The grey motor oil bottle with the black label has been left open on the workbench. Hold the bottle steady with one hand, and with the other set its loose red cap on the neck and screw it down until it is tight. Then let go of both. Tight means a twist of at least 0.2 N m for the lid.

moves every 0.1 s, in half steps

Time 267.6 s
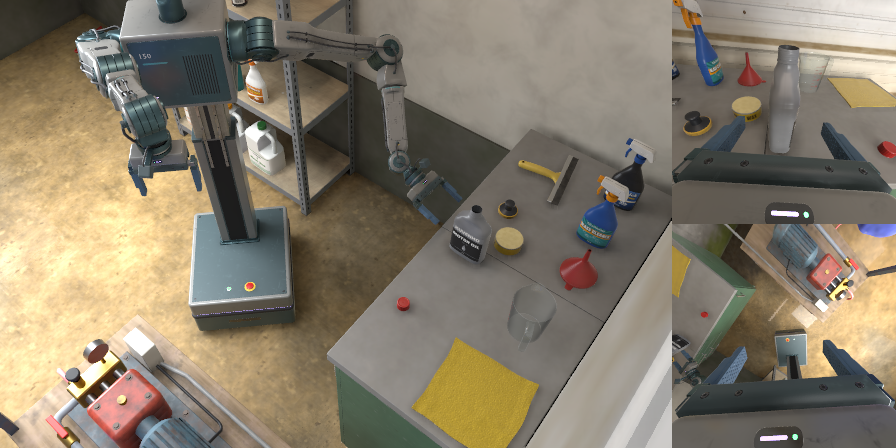C552 R401754474500600500400500491110e359732548 L576879556569534436432500426110e527809665

hold
hold
hold
L502496496502500502500
L509498491505500505494
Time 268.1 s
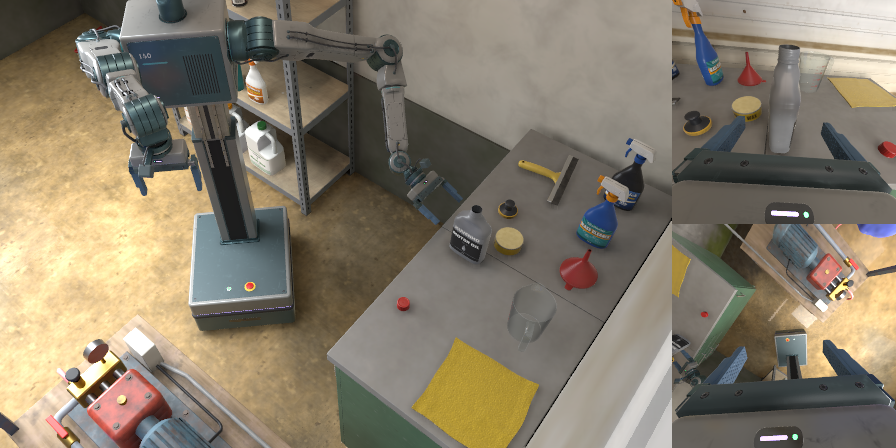C552 R401754474500600500400500491110e360732548 L577879555569535437432500426110e527809665

L522502483511500511500
L533508474518500518487
L547512463523500525500
L552512454525500527486
L550512452523500527500
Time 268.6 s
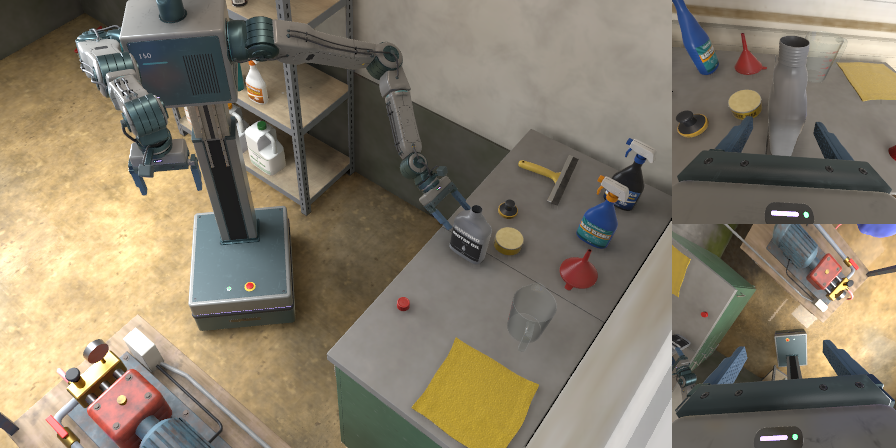C552 R401754474500600500400500491110e360732548 L585882549564552443433501426088e527813660

L544510455519502525491
L533510464516502518500
L524508471510502513497
L514506482
L509502489503502504500
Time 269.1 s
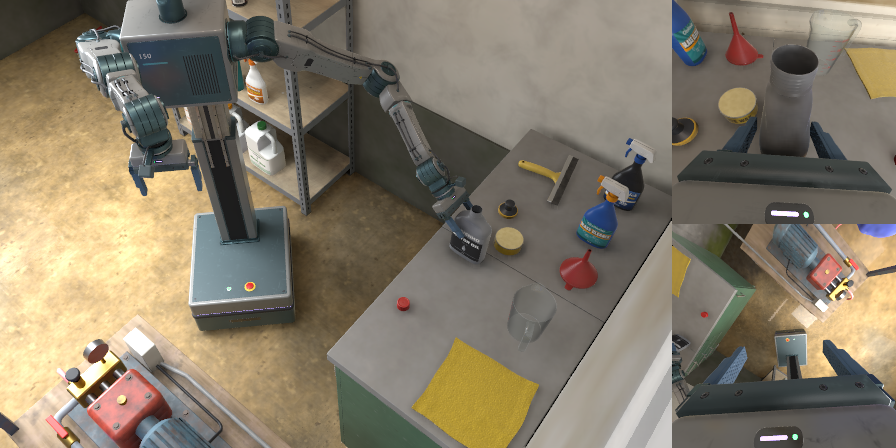C552 R401754474500600500400500491110e360732548 L592884542557564448432500426076e524822650

hold
hold
hold
L498496502500498500460
L498496502500498500460
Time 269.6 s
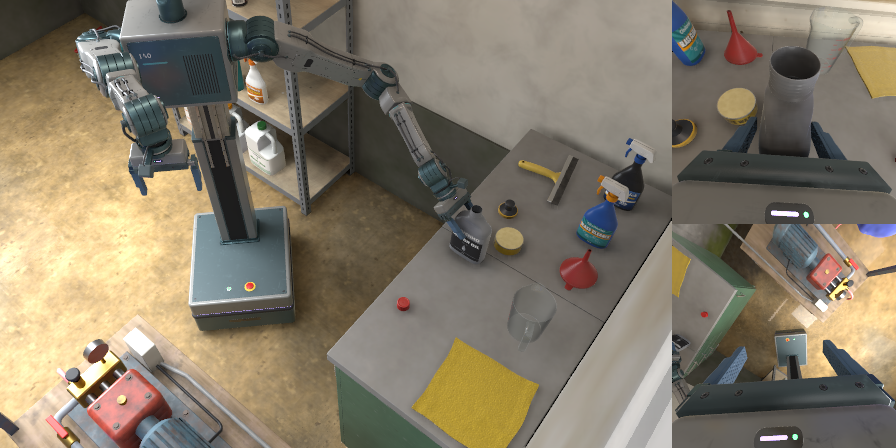C552 R401754474500600500400500491110e359732548 L592885541556564448432500426076e523824649

L498496502500500500460
hold
L496496501500500500460
L496496501500500500490
L496496501500500500490
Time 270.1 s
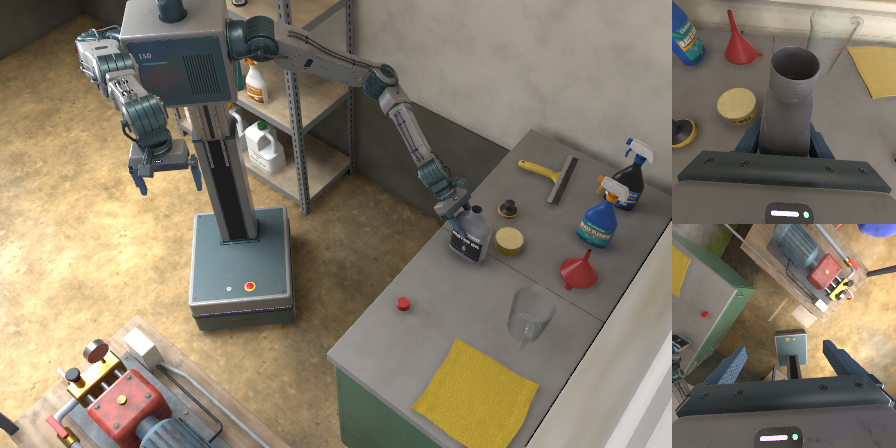C552 R401754474500600500400500491110e360732548 L592885541556564448432500426056e523824649

L496496501500500500490
hold
hold
L498496504
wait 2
L498488502
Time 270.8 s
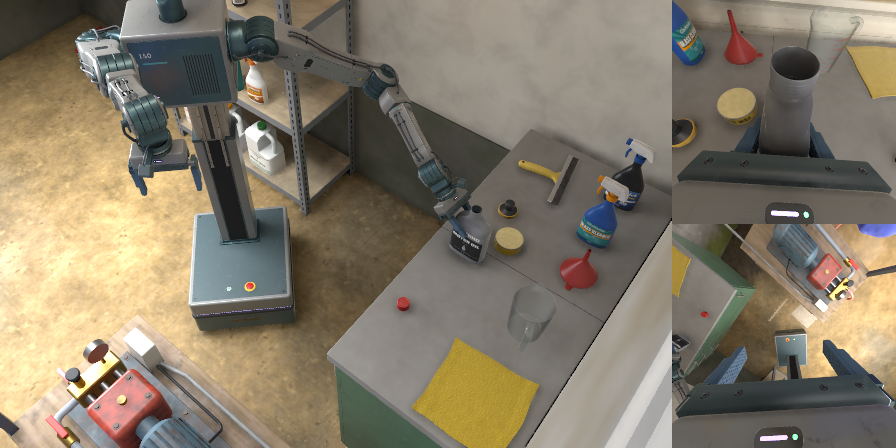C552 R401754474500600500400500491110e359732548 L592885541556564448432500426056e523824649

L496480501500502500500
L492462499500510500500
R493498507 L481444494498518498500
R492498501497500496500 L458434485498528498500
R491502491491500493500e500536480 L431432473498536498500
